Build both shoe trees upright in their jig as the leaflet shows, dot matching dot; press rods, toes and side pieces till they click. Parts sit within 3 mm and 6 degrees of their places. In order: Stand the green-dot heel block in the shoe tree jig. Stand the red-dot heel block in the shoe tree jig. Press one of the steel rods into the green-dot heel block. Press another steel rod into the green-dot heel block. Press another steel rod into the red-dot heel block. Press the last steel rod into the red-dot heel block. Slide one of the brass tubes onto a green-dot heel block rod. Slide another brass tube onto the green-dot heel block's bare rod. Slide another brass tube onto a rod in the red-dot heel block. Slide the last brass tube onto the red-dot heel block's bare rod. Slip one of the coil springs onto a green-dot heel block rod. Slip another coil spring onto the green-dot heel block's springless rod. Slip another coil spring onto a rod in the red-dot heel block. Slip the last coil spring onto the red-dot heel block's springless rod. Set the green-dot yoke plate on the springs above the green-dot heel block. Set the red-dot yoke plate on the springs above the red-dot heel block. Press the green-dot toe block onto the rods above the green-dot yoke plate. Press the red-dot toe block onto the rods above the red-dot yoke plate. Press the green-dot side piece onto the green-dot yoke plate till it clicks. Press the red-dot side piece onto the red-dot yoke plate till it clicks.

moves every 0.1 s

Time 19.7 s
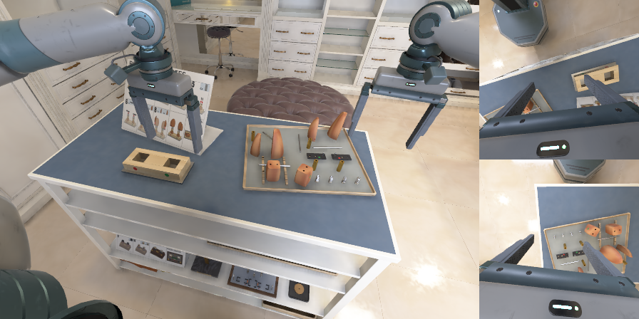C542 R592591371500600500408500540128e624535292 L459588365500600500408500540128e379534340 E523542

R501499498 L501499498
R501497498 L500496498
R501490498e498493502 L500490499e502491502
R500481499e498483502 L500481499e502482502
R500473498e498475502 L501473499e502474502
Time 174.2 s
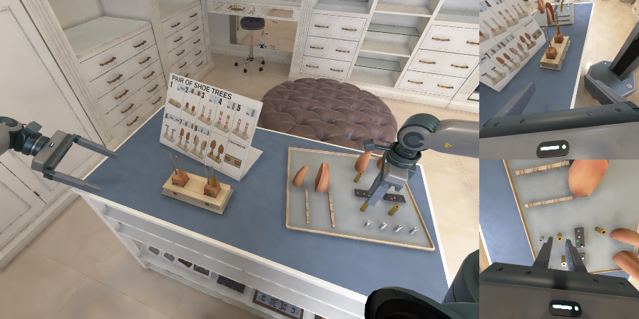C546 R604651354500600500547500588033e655553293 L396637372579562501502500400128e369574293 E481546

R499530501
R499527500
R499521499
R500511498
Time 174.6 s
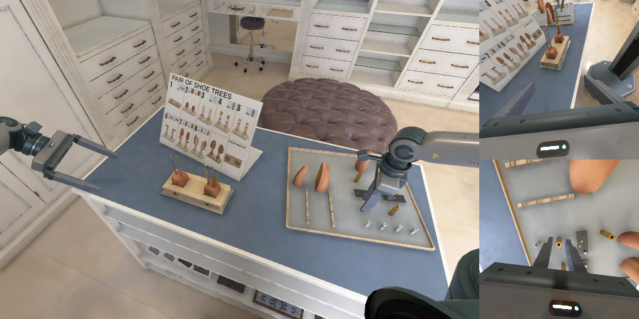C546 R604661355501600500547500588033e654555296 L396637372579562501502500400128e369574292 E481546

R499504498
hold
hold
R500499499500501500474
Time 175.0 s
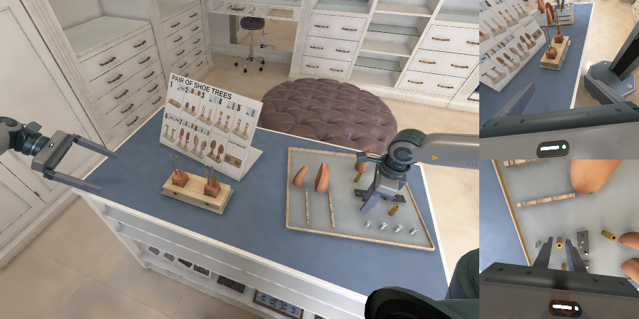C546 R604661355501600500547500588030e653555297 L396637372579562501502500400128e368574292 E481546

hold
hold
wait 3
R495489500
R488480500
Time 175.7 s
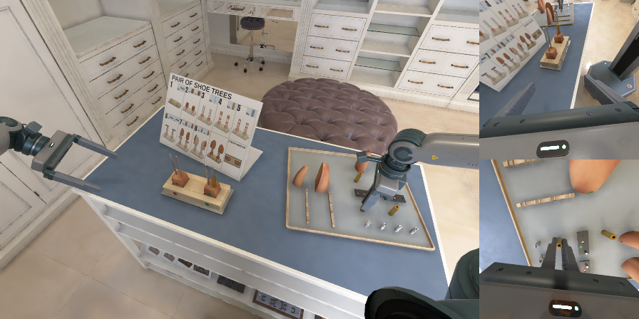C546 R604661355500600500547500588013e653555297 L396637372579562501502500400128e369574292 E481546

R472473502500499500500
R457471503500498500500
R444472505
R440474505500498500500e478507541
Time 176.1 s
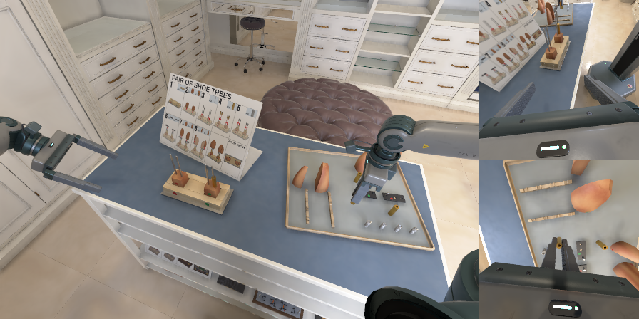C546 R591651356500600500546500589013e651557302 L396637372579562501502500400128e368574293 E481546

R438476505e472507546
R438476505500498500500e470504547
R438477504500498500500
R438476505500498500500
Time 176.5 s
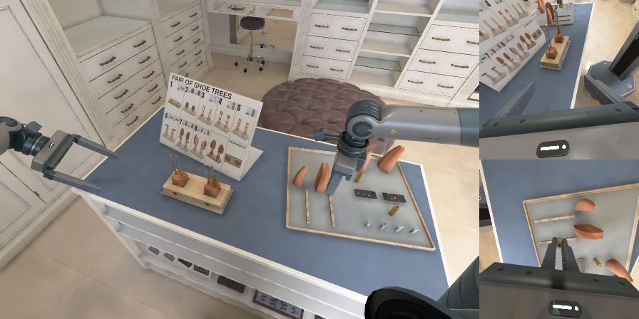C546 R569643359501600500544500590013e641558318 L396637372579562501502500400128e368574292 E481546

R437476505
R437477505500498500500
R438477505
R438477505500498500500e450495543
